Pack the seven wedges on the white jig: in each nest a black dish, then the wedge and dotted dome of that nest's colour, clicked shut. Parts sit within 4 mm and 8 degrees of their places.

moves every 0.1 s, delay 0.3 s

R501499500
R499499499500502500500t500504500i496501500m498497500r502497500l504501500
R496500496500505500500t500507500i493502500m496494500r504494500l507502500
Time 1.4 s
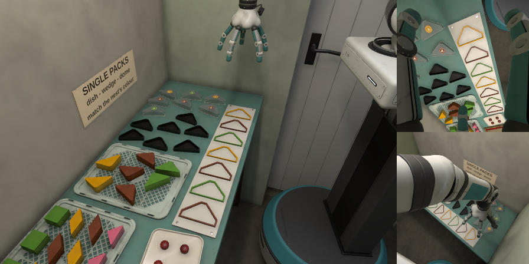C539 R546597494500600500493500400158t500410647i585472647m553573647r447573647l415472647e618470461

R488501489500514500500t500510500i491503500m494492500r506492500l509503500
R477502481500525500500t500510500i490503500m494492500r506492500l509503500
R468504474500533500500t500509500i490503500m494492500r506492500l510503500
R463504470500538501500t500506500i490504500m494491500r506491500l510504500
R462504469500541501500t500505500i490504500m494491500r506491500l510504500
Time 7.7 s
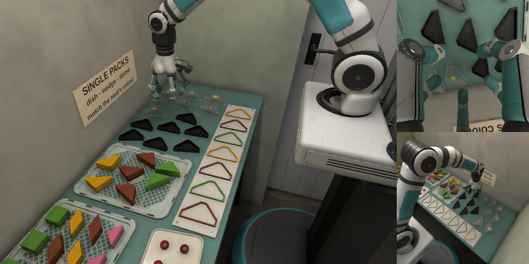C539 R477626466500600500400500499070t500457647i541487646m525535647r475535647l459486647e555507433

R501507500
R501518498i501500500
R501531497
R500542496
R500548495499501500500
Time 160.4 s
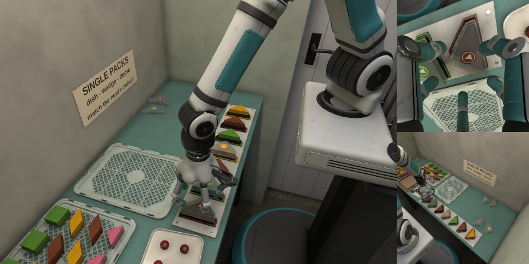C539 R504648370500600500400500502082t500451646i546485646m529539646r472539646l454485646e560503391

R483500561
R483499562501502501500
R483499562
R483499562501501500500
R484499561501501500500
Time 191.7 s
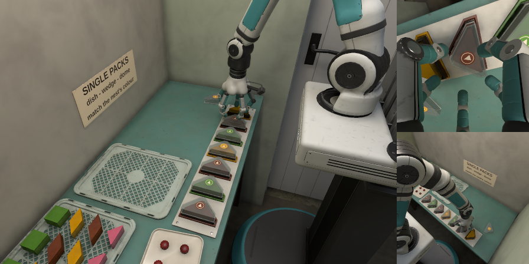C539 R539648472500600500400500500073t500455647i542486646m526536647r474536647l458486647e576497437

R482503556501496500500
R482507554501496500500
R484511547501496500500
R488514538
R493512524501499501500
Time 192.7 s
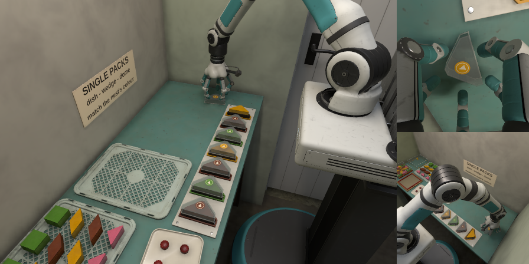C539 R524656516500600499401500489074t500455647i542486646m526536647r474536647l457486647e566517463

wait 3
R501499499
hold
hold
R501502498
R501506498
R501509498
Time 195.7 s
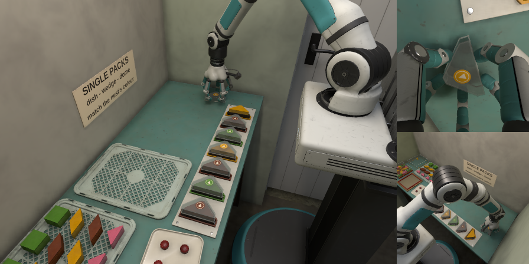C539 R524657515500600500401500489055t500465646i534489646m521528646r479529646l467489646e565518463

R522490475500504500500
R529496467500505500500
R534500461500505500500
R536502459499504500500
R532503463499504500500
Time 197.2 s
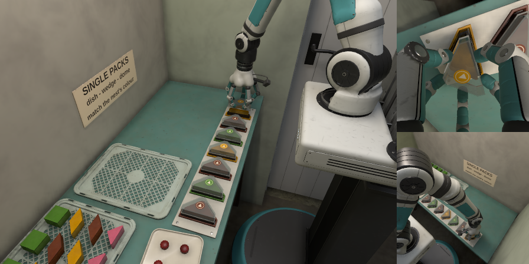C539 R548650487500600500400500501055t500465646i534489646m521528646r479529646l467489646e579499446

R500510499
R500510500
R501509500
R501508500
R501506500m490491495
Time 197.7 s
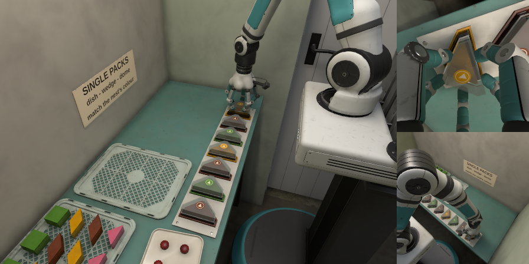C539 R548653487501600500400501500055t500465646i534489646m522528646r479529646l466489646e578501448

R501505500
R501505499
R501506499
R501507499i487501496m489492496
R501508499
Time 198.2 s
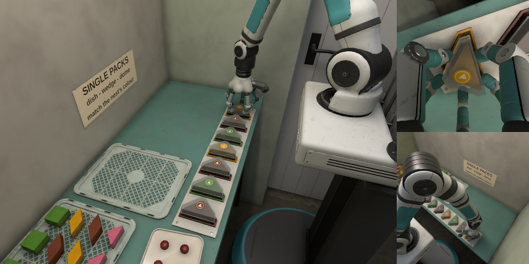C539 R548656487500600500400500500056t500465646i535489646m522528646r479529646l466489646e575503451

Ri488503496m491490496r507491496l513504495
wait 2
R501503499
R501499499t500505498i491502497m493493497r505493497l509503497
R501499499t500502499i497501499m498497499r502498499l503501499
Rt500499500i501500500m501500500r501500500l501500500
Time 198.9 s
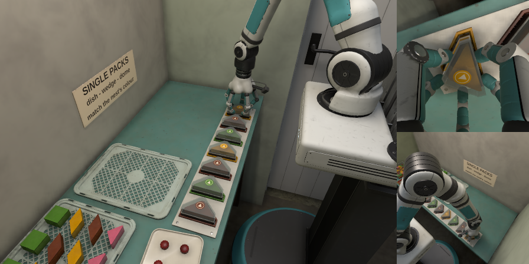C539 R548657487500600500400500500055t500465645i535489645m522528645r479529645l466489646e575503451

Rr500501500l499500500
Rm500501500
Rt500499500i500499500m500501500r500501500l499500500
Rt500497500i502499500m501503500r499502500l498499500
R501499500t500495500i504498500m502504500r498503500l496499500
Rt500497500m502503500r498504500l497499500
Rt500498500i502499500r499502500
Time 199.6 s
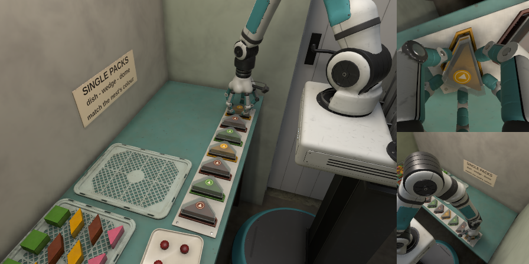C539 R548657487501600500400501500061t500462646i537489646m524530646r477531646l463488646e575503451

Rt500499500m500502500r499502500l498500500
Rt500498501i501499501r499501501
R501498500m500502501
R501495500r499501501
R501489499t500498500i502499500m501502500r499502500l498499500
R501475499t500494500i505498500m503505500r497505500l494498500
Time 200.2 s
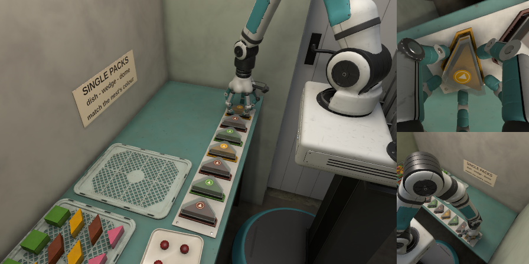C539 R548656487501600500400501500069t500457646i541487646m525534646r475535646l459487646e575503451

R501461500t500494500i506498500m504505500r496505500l494498500
R501452500t500495500m503504500r497504500
R501449499
R500450500
R500456500
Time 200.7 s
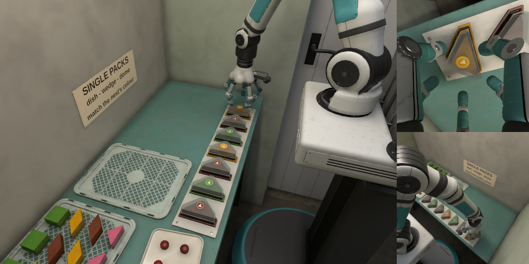C539 R548641487500600500400500500082t500451647i546485646m529539647r471539646l454485646e584495440

R500470500
R500484500
hold
R501499501
hold
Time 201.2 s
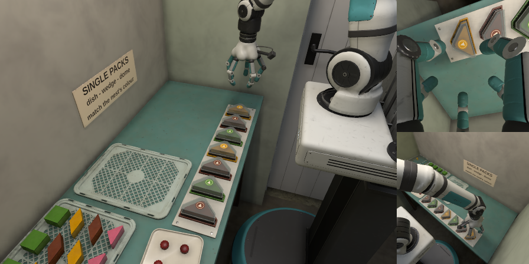C539 R548621487500600500400500500084t500450647i547485646m529540646r471540646l453485646e593490428

hold
hold
hold
hold
hold
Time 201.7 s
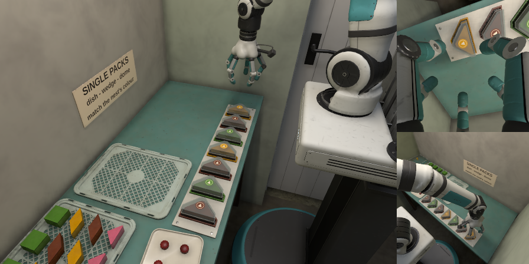C539 R548621487500600500400500500084t500450647i547485646m529540646r471540646l453485646e593490428

hold
hold
hold
hold
hold
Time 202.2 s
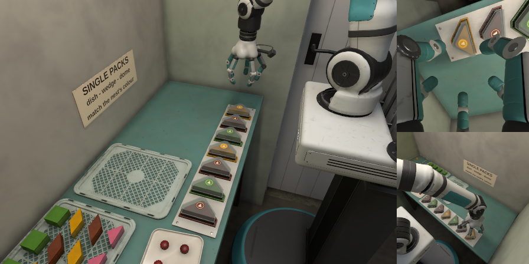C539 R548621487500600500400500500084t500450647i547485646m529540646r471540646l453485646e593490428

done
